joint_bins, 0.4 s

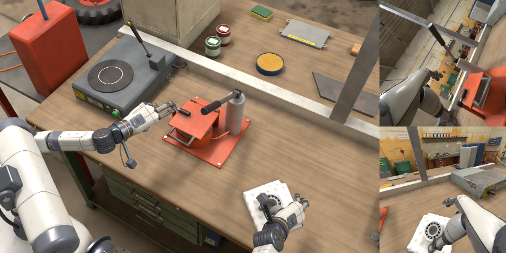R joints 41 86 -62 97 -139 19 -77, 514 -407 139, 51 43 -75, 72 -69 9, 96, tips 15 -13 123, 24 105 125, 6 106 126, -10 40 66, -22 39 60. L joints 50 39 -63 117 -8 -56 42, 553 57 219, 75 7 -65, -58 53 -61, 96, tips 15 12 123, 24 -106 124, 6 -106 126, -10 -40 66, -21 -39 59. Torso joints 656. Camera -48 -449 1188, 51 33 -80, 52 -85 -2

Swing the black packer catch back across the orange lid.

done
